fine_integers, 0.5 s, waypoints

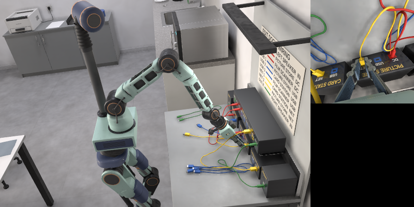R 659 -65 52, 57 2 -82, -2 100 1, 17. Base. Camera 312 -1231 1160, -6 83 -55, 99 -2 -13
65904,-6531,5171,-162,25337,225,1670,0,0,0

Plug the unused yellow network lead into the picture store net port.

65904,-6528,5170,-162,25335,223,2691,-35,3,0
